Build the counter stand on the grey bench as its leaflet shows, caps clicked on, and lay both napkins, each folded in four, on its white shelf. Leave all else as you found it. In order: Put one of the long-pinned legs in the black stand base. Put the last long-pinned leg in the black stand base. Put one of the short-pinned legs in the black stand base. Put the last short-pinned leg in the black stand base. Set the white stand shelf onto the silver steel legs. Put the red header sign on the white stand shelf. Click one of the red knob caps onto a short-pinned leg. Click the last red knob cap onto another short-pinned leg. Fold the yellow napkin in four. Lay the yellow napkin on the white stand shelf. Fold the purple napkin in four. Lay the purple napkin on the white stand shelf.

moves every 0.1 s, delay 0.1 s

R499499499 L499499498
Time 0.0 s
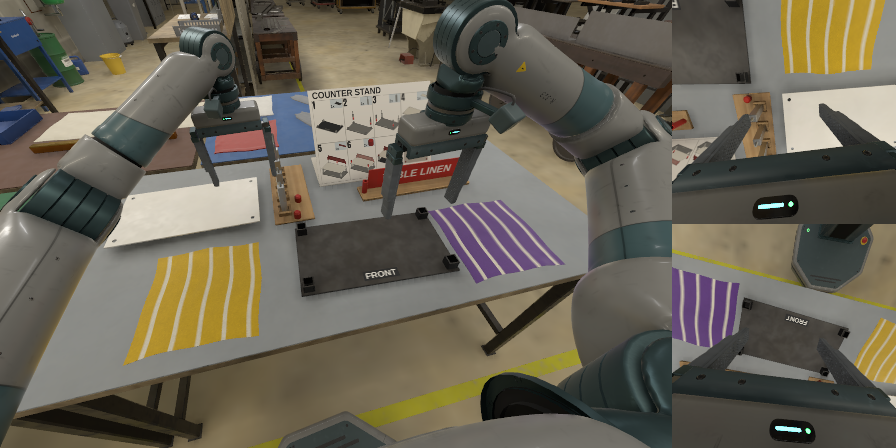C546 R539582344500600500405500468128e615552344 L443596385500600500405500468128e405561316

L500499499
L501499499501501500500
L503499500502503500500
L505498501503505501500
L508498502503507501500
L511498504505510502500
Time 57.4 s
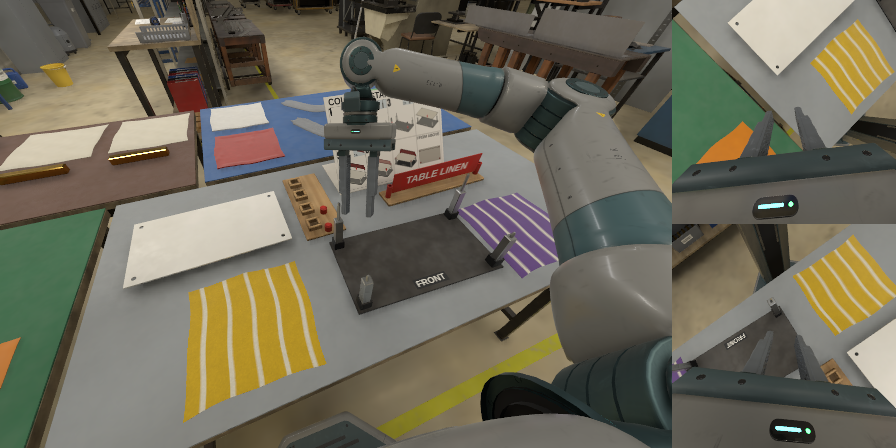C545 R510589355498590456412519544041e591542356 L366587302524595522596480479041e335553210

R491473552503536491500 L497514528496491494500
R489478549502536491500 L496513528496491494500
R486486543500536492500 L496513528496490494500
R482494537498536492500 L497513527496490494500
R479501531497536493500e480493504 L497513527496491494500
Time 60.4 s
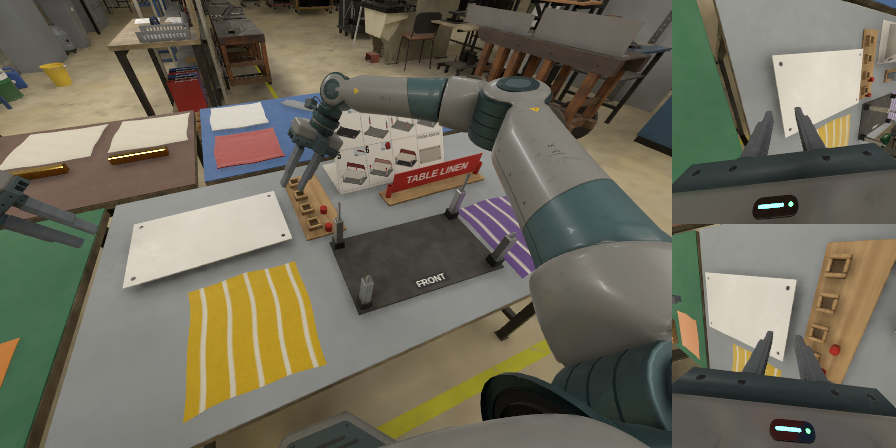C545 R469610394451585480578553533041e572544360 L359610348549585521578447533041e342567252

R485527493 L518526507
R481533492 L521532510
R481534491500501500500 L522533510
R482530492 L521531508
R485526493 L518526506
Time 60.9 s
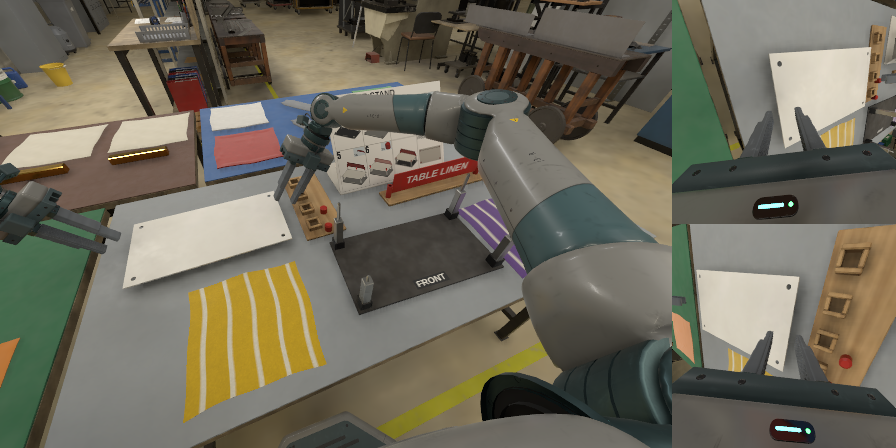C546 R462621392452585479578553533041e567550361 L366621352549585520578447533041e344572254

R488522494 L515522504
R490519494 L513518504
R491516495 L511516503
R494510496 L508510502
L504504501
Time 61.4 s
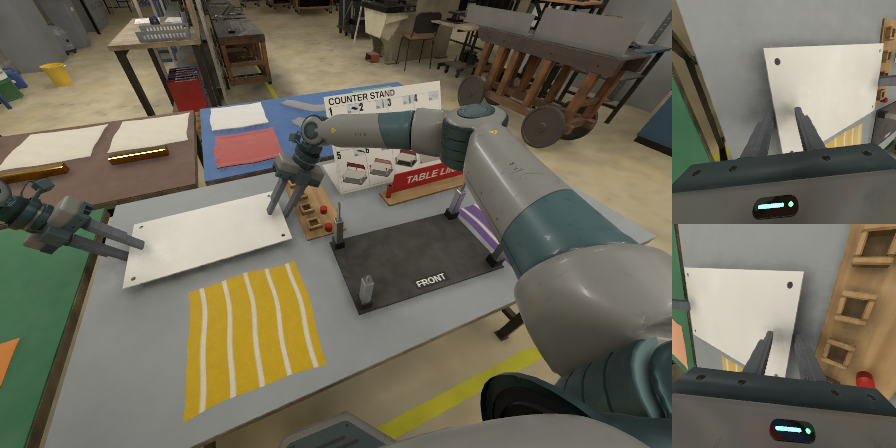C545 R456631389451585480578553533041e562556362 L372631354549585520578447533041e346577255

hold
hold
hold
R501499499500500500490 L502499499500501500491
R500499499500500500485 L502499500500501500485
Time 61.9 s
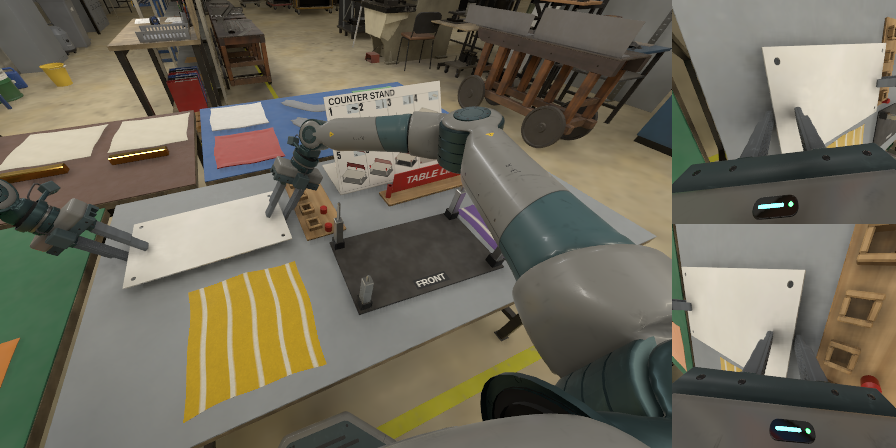C545 R455632389451585480578553533041e561557362 L373633355549585521578447533041e346578255

hold
R500500499500500500491 L503499500500500501489
R499500499
hold
hold
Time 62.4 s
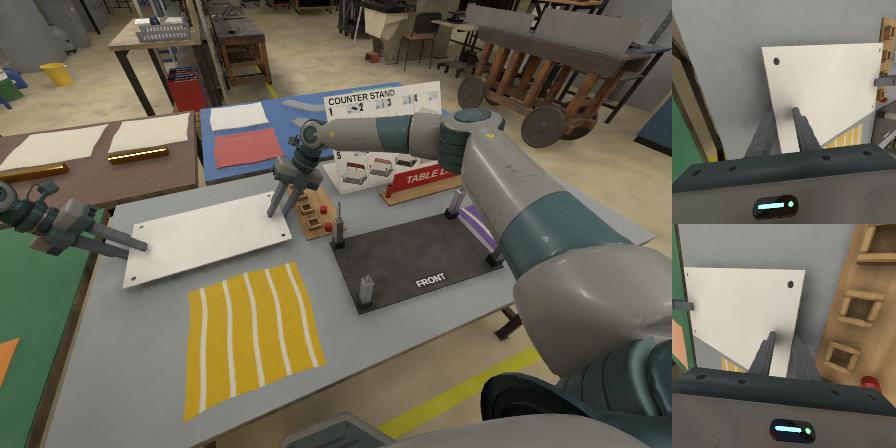C545 R455632389450584479578554532031e562557362 L373632355550584521577446532033e346578255

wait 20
R499491498 L504491501
R499481498 L504481501
R501467499 L506467501
R505456499 L510457502
R513451501 L518452505
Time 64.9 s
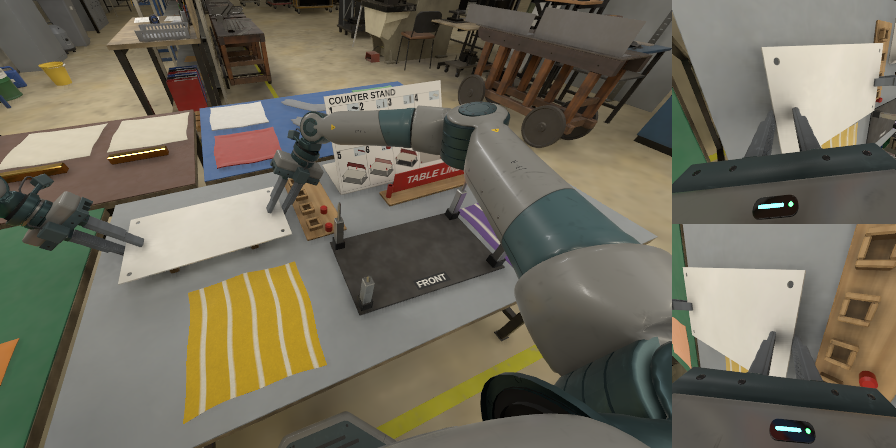C546 R456625389451585480578553532031e564553361 L374624355550584521578446533032e346575255

R522450505 L527452509e504480519
R533453509 L538454513e507481524
R541456511500500500500 L546456516500501501500e510481529
R545458512 L550458517
R546458512e527480493 L551458517500502501500
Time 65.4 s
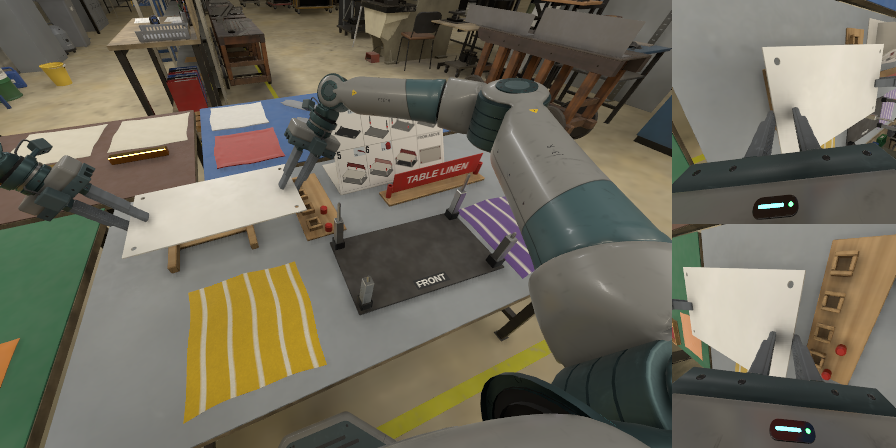C546 R469608393450584480578554532031e572545360 L386608359550584521578446533032e347569261

R546458512501501499500e526480492 L551458517
R546458512e523479492 L551458517
R545458512 L551458516
R546458513 L552459516500501501500
R546459512501501500500 L552459516500502501500
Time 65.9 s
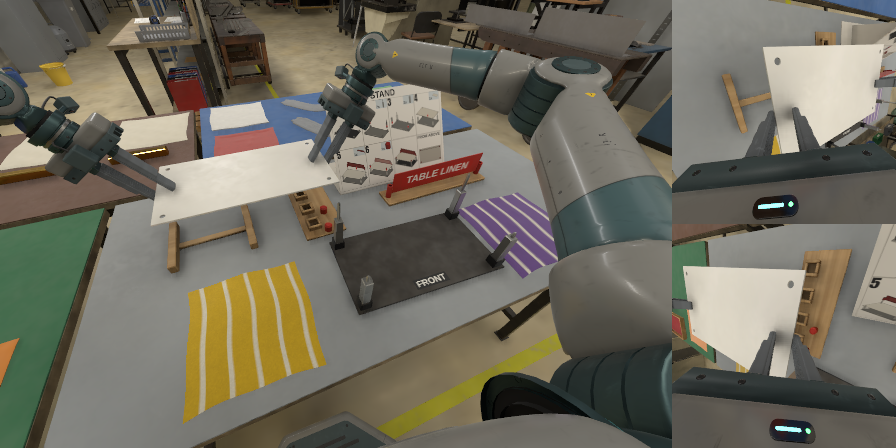C546 R491589400450585480579553531030e588535355 L408589367550584520578446532031e354560276

R546460511 L553460516
R549463508 L555463513
R551467505501501499500 L558468509
R555475499501501499500 L561477503
R557483494 L564484498500502500500
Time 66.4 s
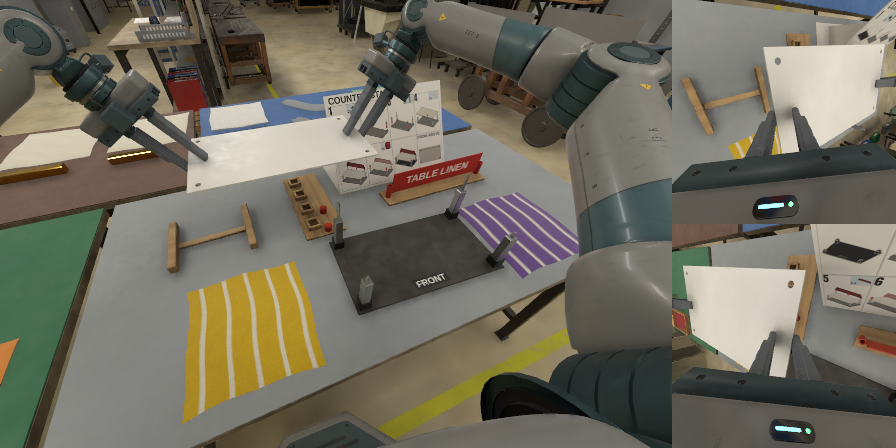C546 R512576405450584481579553530030e597532351 L428576373549585519579447531031e362553287

R558493488500501500500 L565493493
R557500484500501500500e540503477 L564500488
R555506480e540507476 L563506484
R554508478501501499500e539508475 L562509482500502500500
R554510477e538511473 L561511481
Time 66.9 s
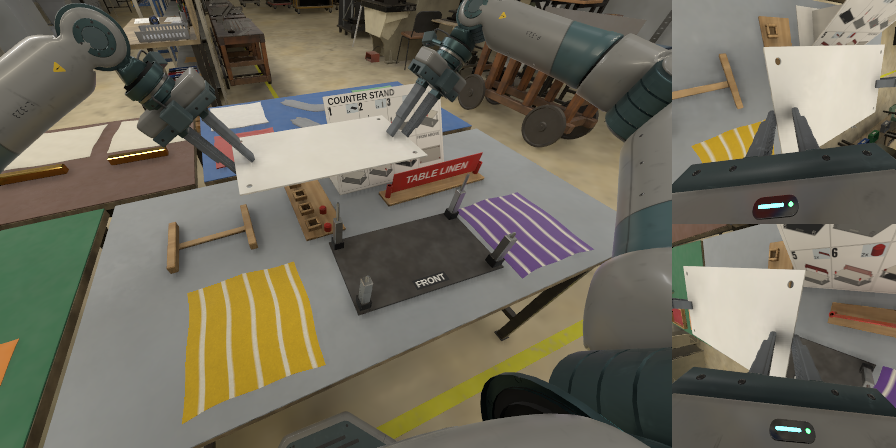C546 R538577400450584481579554529030e615533342 L454576369550585519579447530030e370552295

R554510477 L562511481
R554511477500501500500 L562511481
R554511477 L562511481500502500500
R553511478 L562511481
R553511478501501499500 L561511481
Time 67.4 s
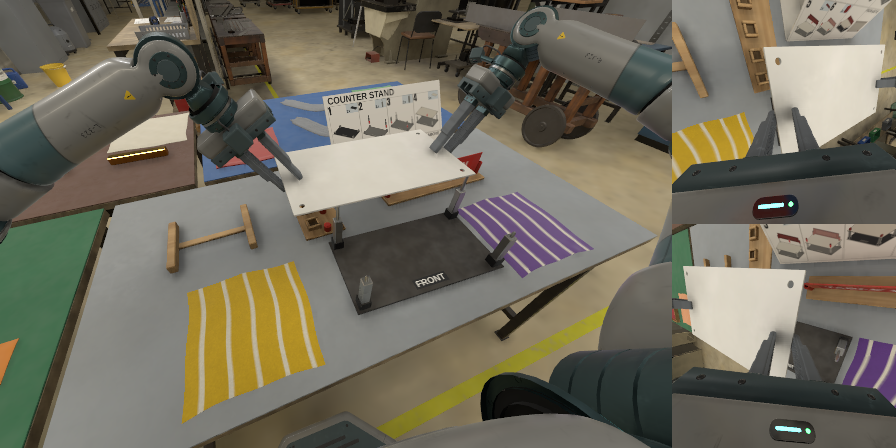C546 R564583392449584482580554528030e632539328 L479582362550585518580447529030e379554303

R551510478 L559511481
R548509479 L556510482
R538507482 L547508485
R527505486 L536505489
R513502491 L522502493
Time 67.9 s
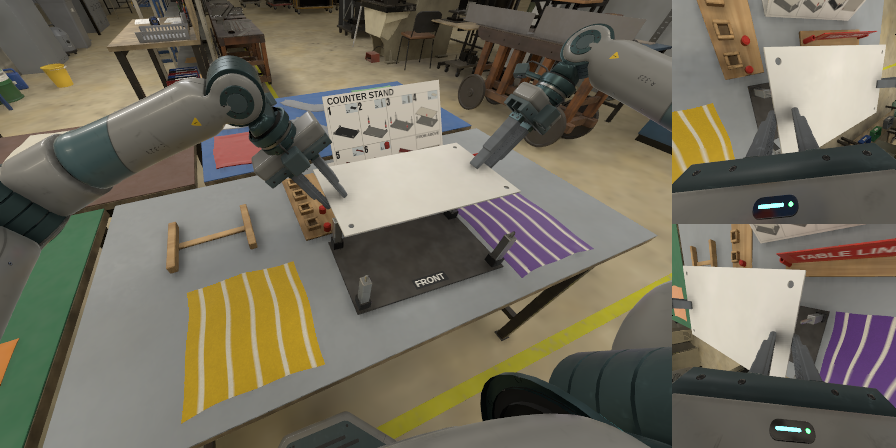C546 R586588384450585483580553527030e643544315 L501588355549585518580447528030e391555311

L512499496500501499500
hold
hold
L504497499500501500500
R495497498501500500500
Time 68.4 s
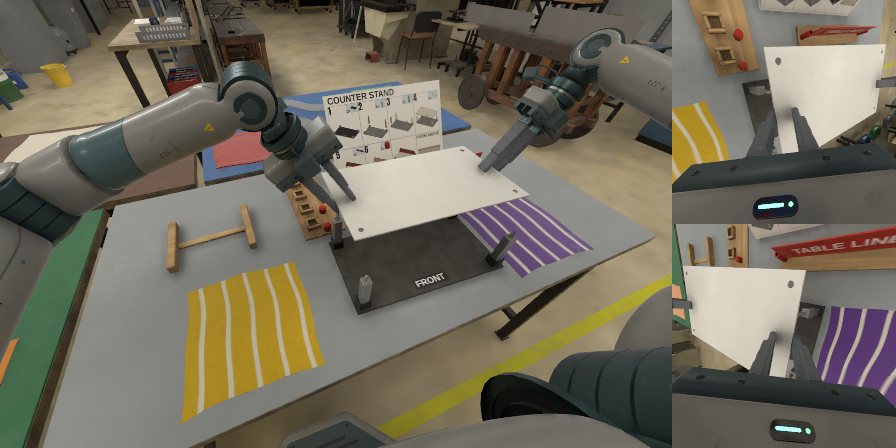C546 R589589383450585483580553527030e645545313 L504589354550585517580447528030e395556313

hold
hold
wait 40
R496499491 L506499491
R498501483 L508502483
R500504475 L510505475
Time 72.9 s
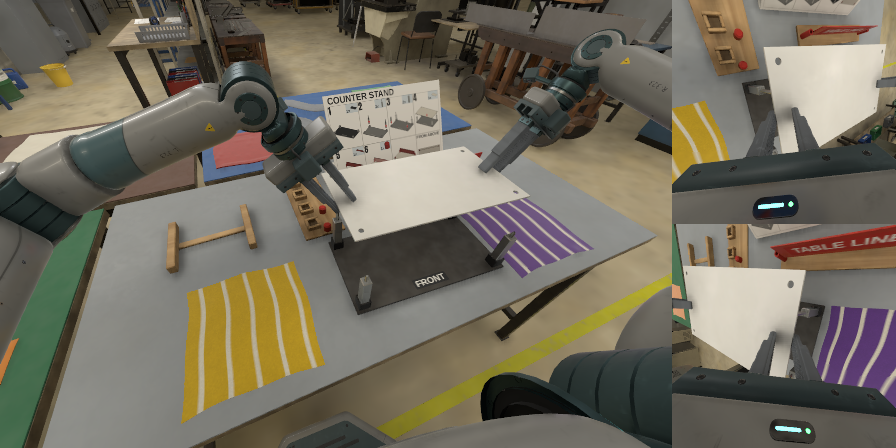C546 R590589382450585483580553527030e645545312 L504589353550585517580447528030e395556312

R502506471 L511507471
R501509473 L511509473
R500512477 L510511477
R498513485 L508512485
R496512491 L506513492
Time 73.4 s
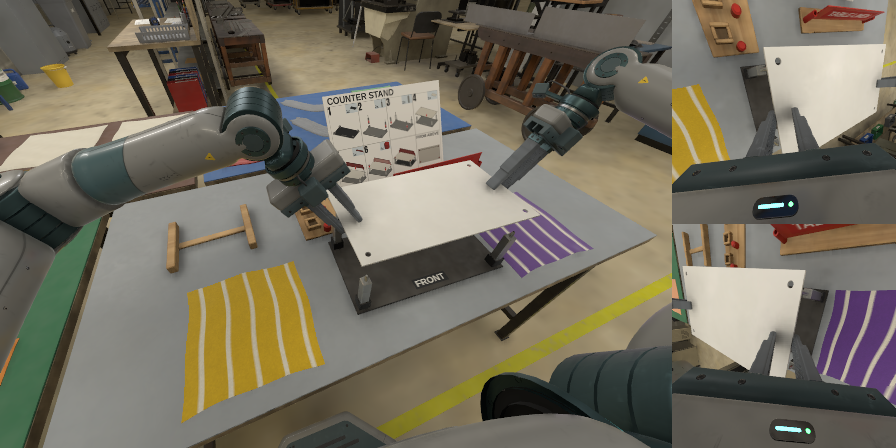C545 R592594372450585483580553527030e650549303 L507594343549585518580447528030e394559312

R495511496 L505512496
R494511497 L504511498
R494510498 L504510498
R495509498 L504509499
R495505498 L504505499
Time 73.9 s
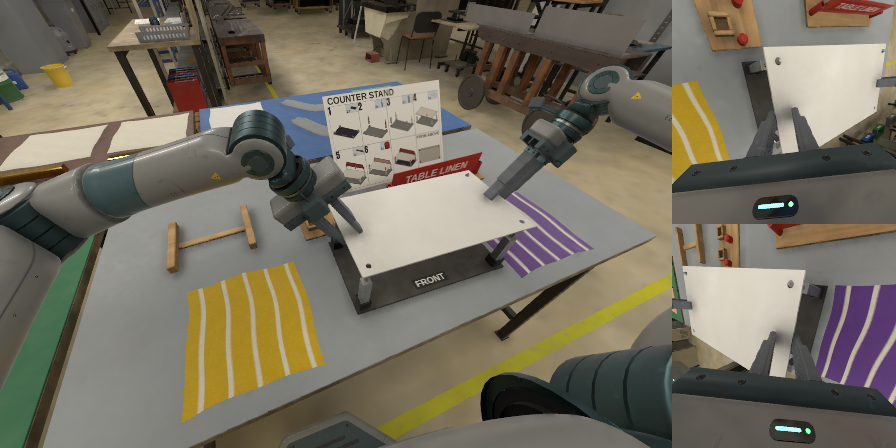C546 R593601371450585483580553527030e652550301 L508600342550585517580447528030e394563312

hold
hold
hold
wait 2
R494501498 L504502499
R494505498 L504506498
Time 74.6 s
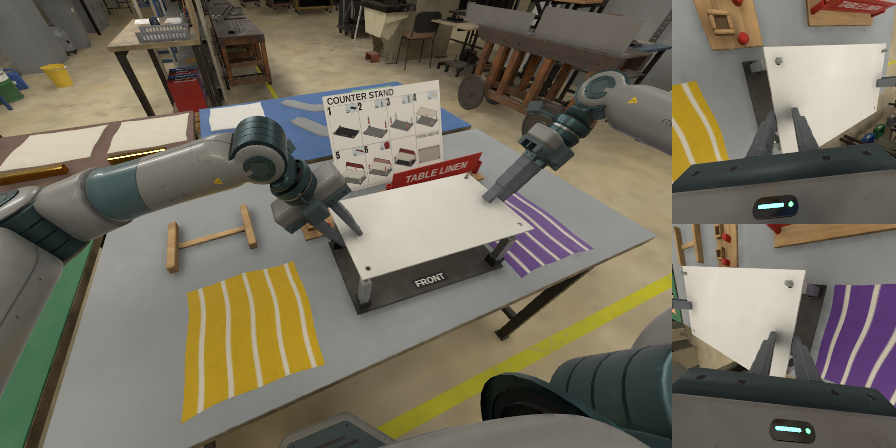C546 R593602371450585483580553527030e652550301 L508602342550585517580448528030e394565311

R494510498 L504510498
R494512498 L504512499
R495513498 L504513499
R495513498 L504514499
R494512498 L504512499
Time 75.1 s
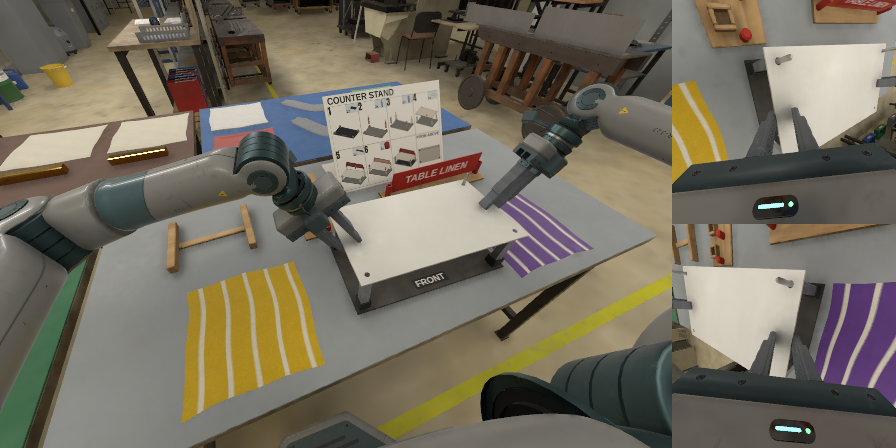C546 R593608371450585483580553527030e652551301 L508608342550585517580447528030e393568311

R494510498 L504511498
R494505498 L504505498500500500500
L504501498
R495501498
R495501498500500500500
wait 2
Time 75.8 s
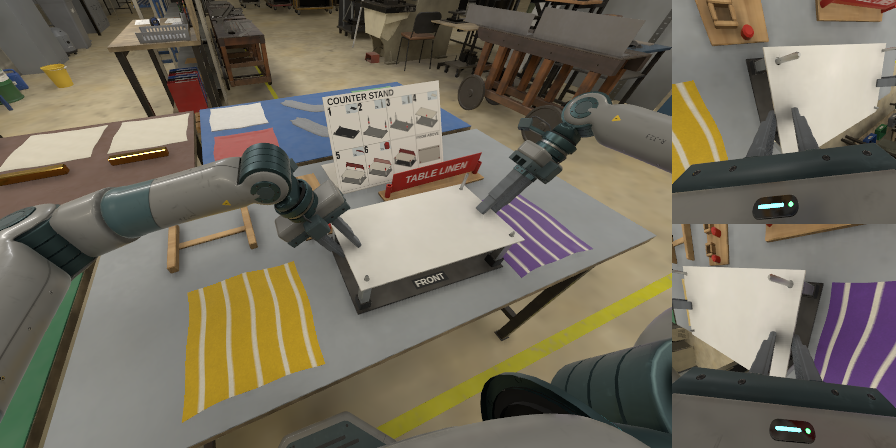C545 R593611372449585483580553528030e652551301 L508611342550585517580447528030e393571311

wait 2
R496501498500500500515 L502501499500500500514
R498501499500500500517 L500501498500500500517
R501501500 L497501498
R505498500501500499507 L494499497500500500507
R505498500 L494498496
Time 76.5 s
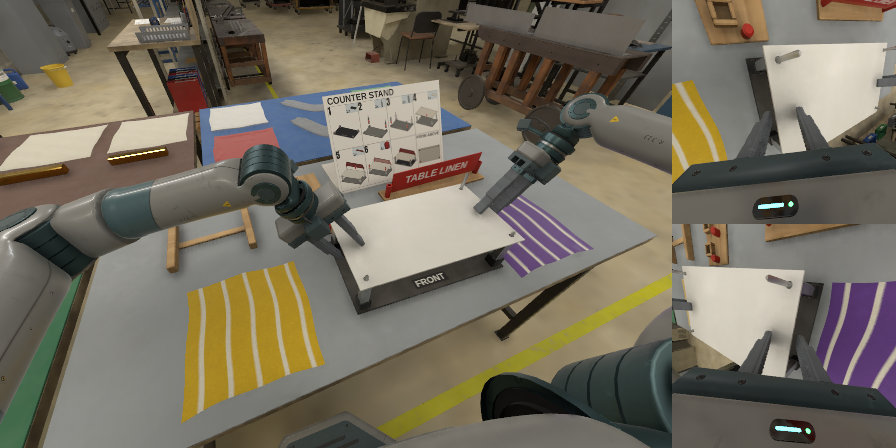C546 R593612371449584482580554527054e651551301 L507612342550585517580447528054e393572310

R505498500 L494499496e495497498
R503499500500500500500
hold
hold
hold
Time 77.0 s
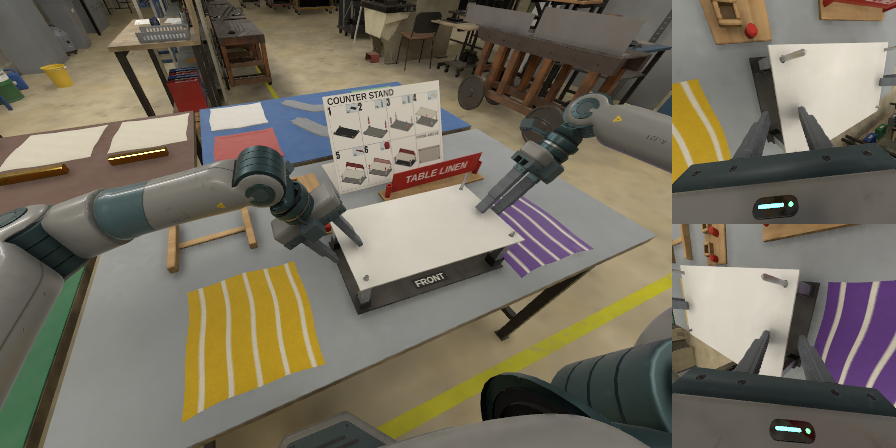C545 R594612372450585483580553528054e652551301 L506612341550585517580447528054e391571309

hold
hold
R499498499 L498499499
R498498499 L497499499
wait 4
R504493500 L492490496
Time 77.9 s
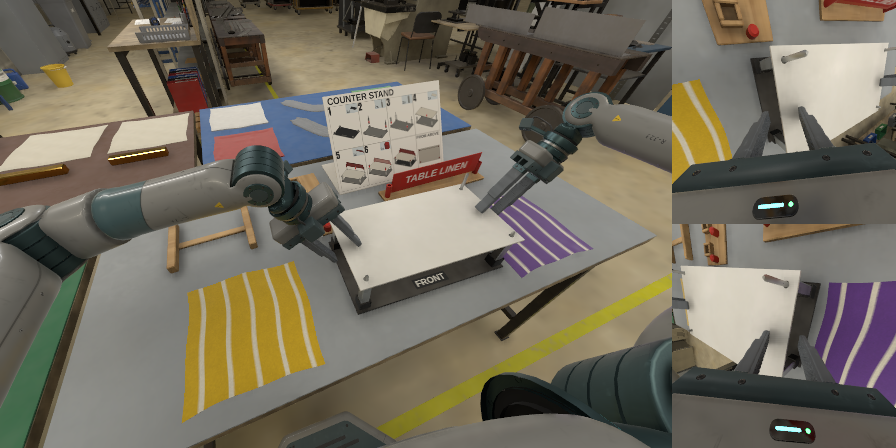C545 R594612372450585483580553528054e652551301 L505612341550585517580447528054e391571309

R509488501 L484480494
R515481503 L475470493
R519477504 L470467491500500500491
R521475506 L463468489501502501500
R520474507500502499486 L456470487502504503500
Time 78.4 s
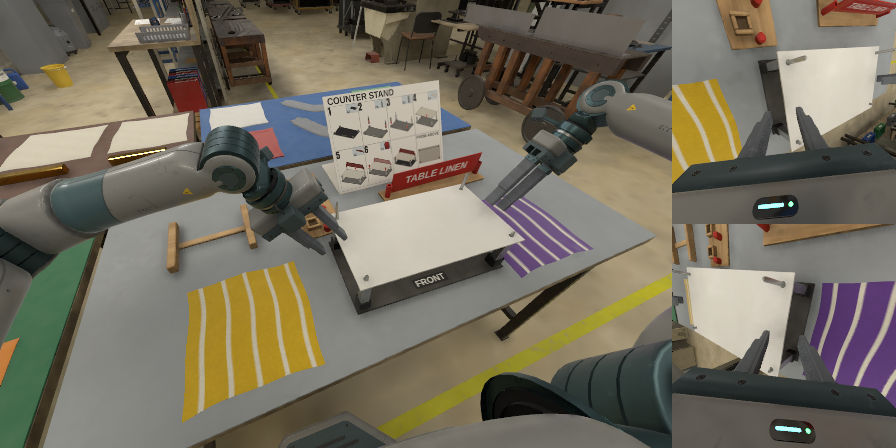C545 R600606374450585483580553528054e652551301 L497602339550585517580447528045e385566306

R515474513501506497500 L448476485503506505500
R507474519503512495500 L442481483503507506500
R497478524505517493500 L438484482503508507500
R488482526506521492500 L436486482503509508500e460484463
R483487527506523492500 L436486482504510508500e463482461
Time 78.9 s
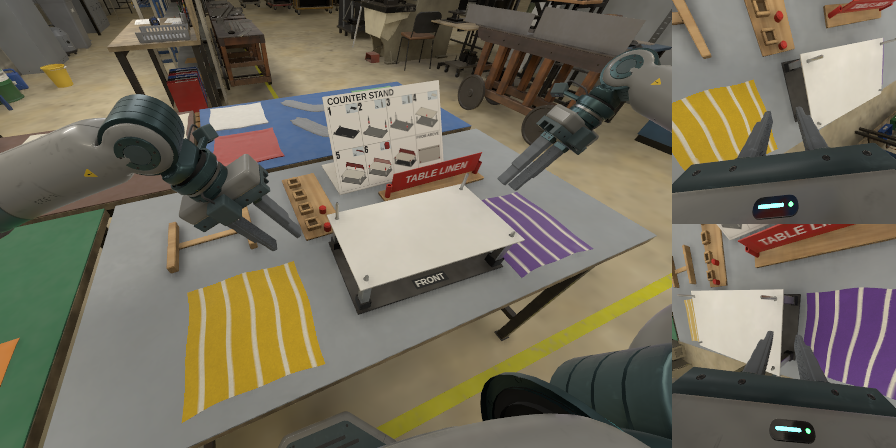C545 R603595383454589496588546514040e651549303 L470592332544588517587454516045e365557291

R482490527505524492500 L437486482504510508500e464485459
R482491527505524491500e494492510 L437486482504509508500
R482493527505524490500e491490514 L437486482504509508500
R482494527505524490500 L437486481504509508500
R483496526504524490500 L437487479504509508500
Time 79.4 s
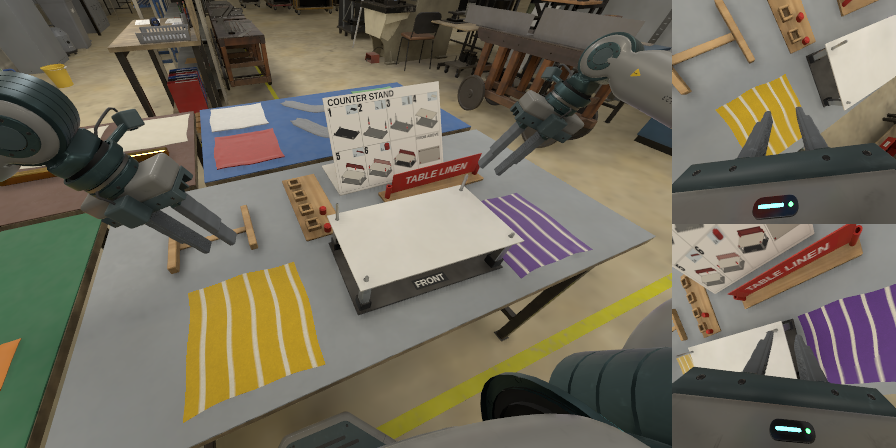C545 R596593394468593515593534487040e650547306 L445587325537591517593463502045e352552275

R483497526504524490500 L438487478504509508500
R483498525503523490500 L438488477504509508500
R483500525503523490500 L438488476504509508500
R483501524502524490500 L439488474504509508500
R483502524502524490500 L440489472505510508500
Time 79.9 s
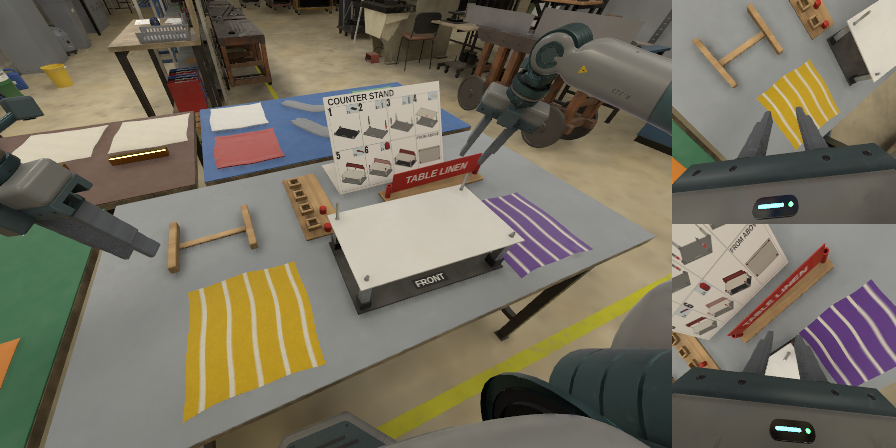C545 R589592406490596527587522455040e643542316 L418582316528594519596474486045e341550253

R484503523502524489500 L441490470505510508500
R484504523501524489500 L442491468505509507500
R484506522501524489500 L443492466505509507500
R484507522500524489500e454486539 L445493464505509507500
R484508521500523489500e450489539 L447494462506510507500
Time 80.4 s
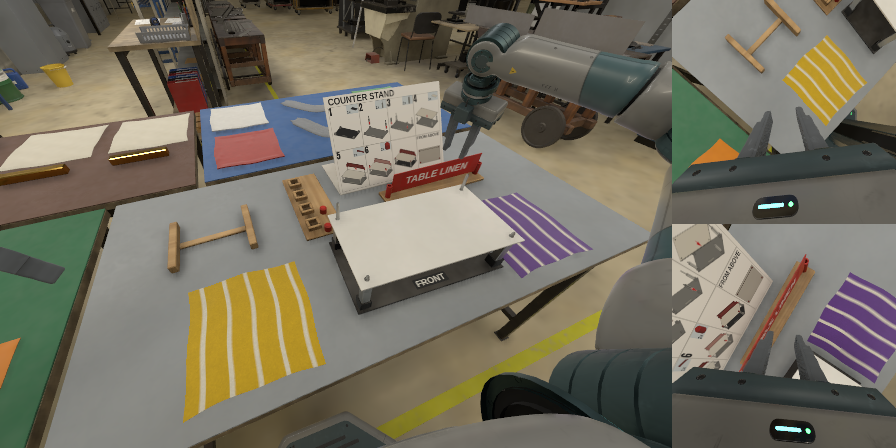C545 R582594417516595527567510426040e629537332 L393578302521595523595486471045e335549226

R484507521500523489500 L450495459506509507500
R485508519500522490500 L453496457506509506500
R487507515500518492500 L461497461505508506500
R491506511500513494500 L471498467504506504500
R495503506500508496500 L484499479503504503500
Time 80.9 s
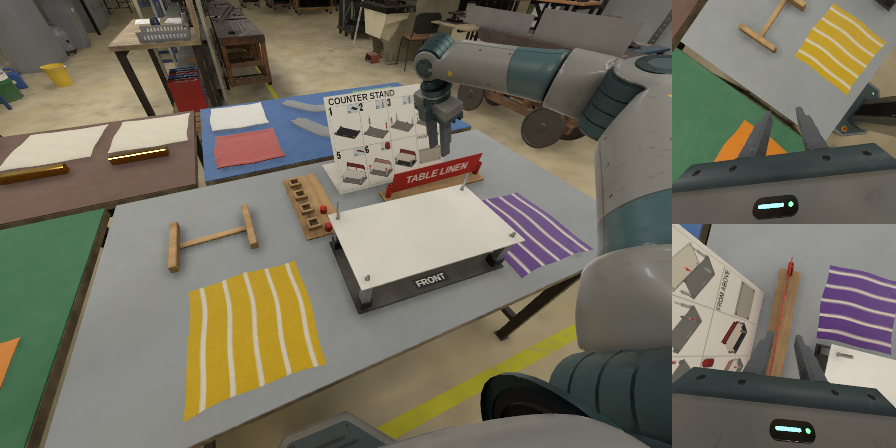C545 R575598426538591517539501408040e605534349 L371576284516594530590499456045e339548190

L493499490
hold
hold
R501500499
hold
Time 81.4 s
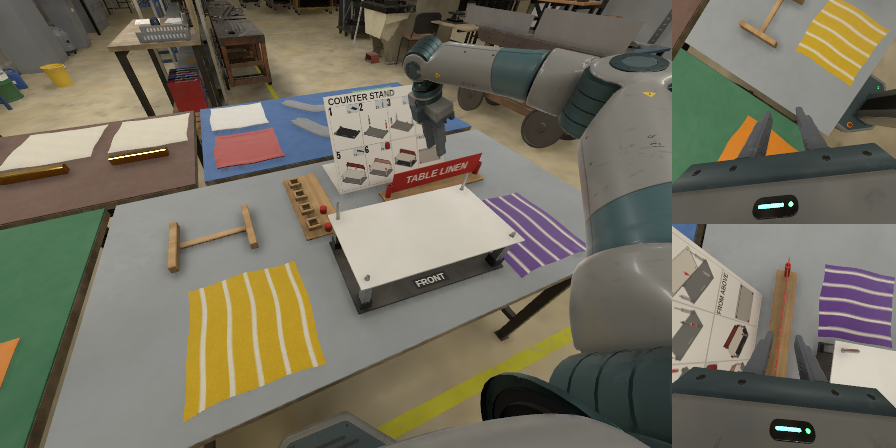C545 R575599427540590516536500407040e602534350 L369576282515594531589500455045e340547186

hold
R502500499 L502499499
R503500499
hold
hold
hold
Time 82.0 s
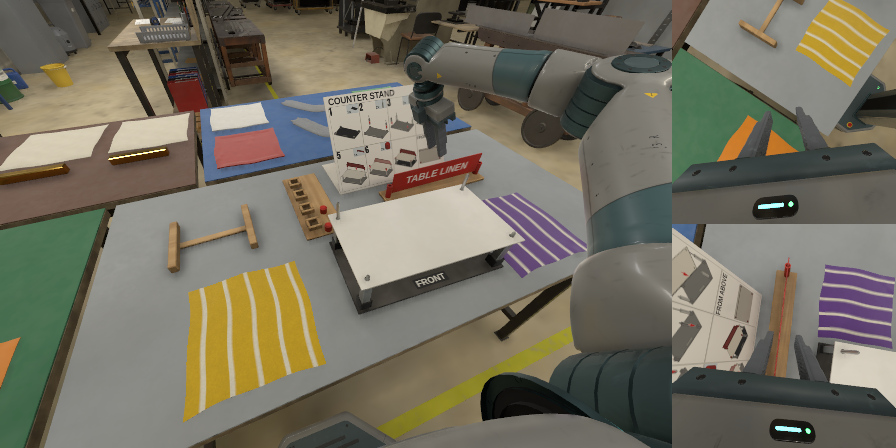C545 R575599427540590516536500407040e602535350 L369576282515594531589500455045e340547186

L501499499
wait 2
R509506504
R518514510500499501500
R529526516
R534534519500498501500
R528540515
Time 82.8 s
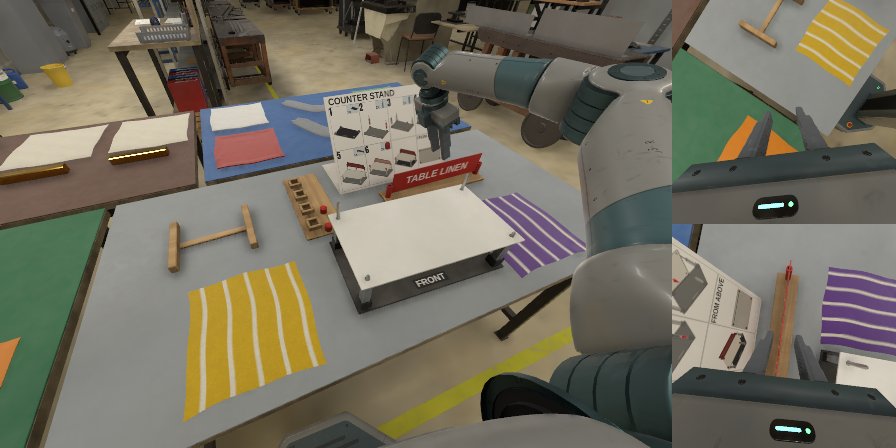C545 R582605431539591515537500407040e604537350 L370576282515594531589500455045e340547186

R518541509
R508538503
R503533500
R501521499
hold
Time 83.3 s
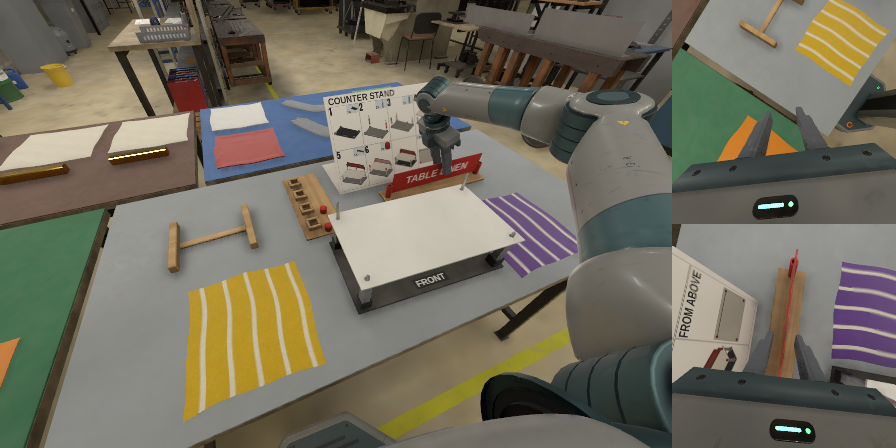C545 R588622434539591516538500407040e604546351 L370576282515594531589500455045e340547186

hold
R500499499500500500460
hold
R500499499
hold
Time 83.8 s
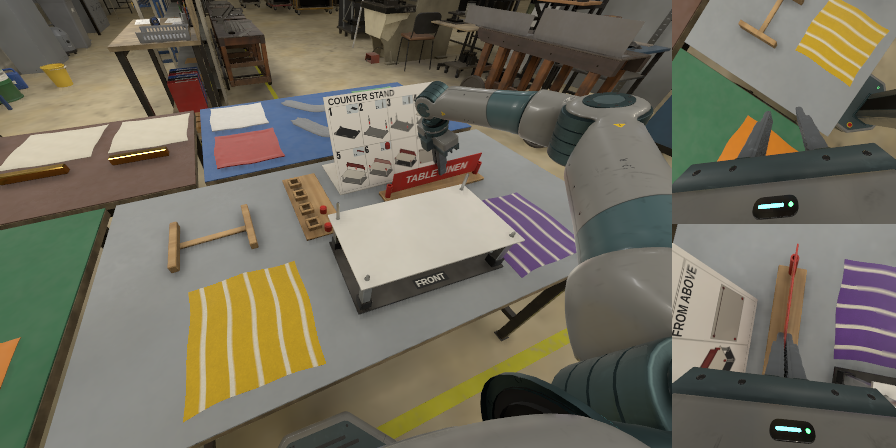C545 R587623434539591516538500407003e604547351 L370576282515594531589500455045e340547186

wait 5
R500499500
hold
hold
R500499499
hold
R500497499
R500488499e498491500
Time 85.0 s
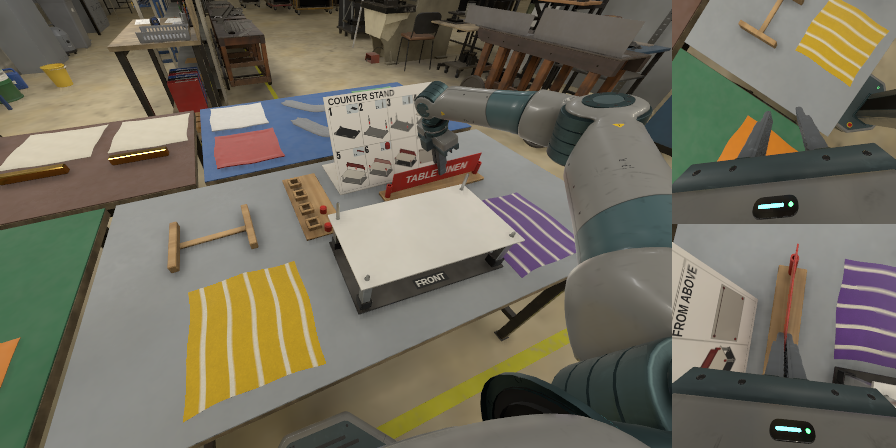C545 R587623434539591516538500407003e604547351 L370576282515594531589500455045e339547186

R500476499
R497463498
R492455495
R479452491500501500500
R467452487500502500500
